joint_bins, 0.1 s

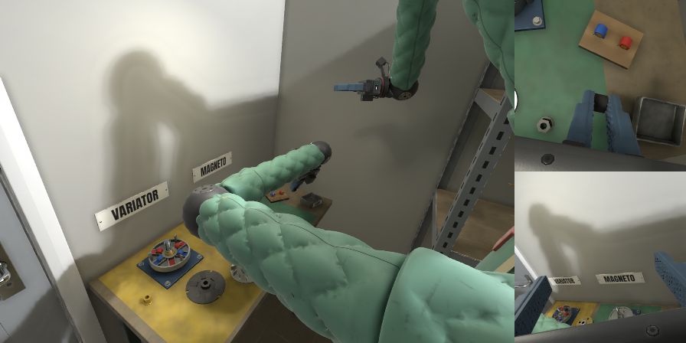R joints 146 -9 131 129 116 105 -133, 663 -415 516, 81 59 -7, 58 -80 -14, 110. L joints 75 -1 -89 88 48 -87 -99, 737 -321 118, 45 -6 -89, -15 -99 -1, 14. Torso joints 742. Base. Camera 232 433 624, 62 -64 -44, -71 -71 4

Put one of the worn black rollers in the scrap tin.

128 128 128 128 128 128 128 255 127 119 127 118 127 129 129 1 128 128 128 128
